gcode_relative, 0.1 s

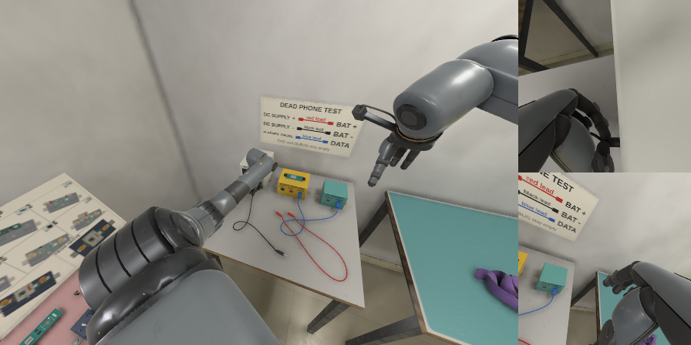R 558 88 424, 0 0 -100, 100 0 0, 96, tips 17 -13 122, 29 106 123, 6 107 125, -18 107 121. L 535 516 40, 42 -28 -86, 75 -42 50, 0, tips 16 -35 108, 24 -51 110, 6 -44 66, -13 -42 59. Base. Head 46 41. Camera 109 61 699, 53 55 -65, 72 -69 0

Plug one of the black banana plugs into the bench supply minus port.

G4 P0
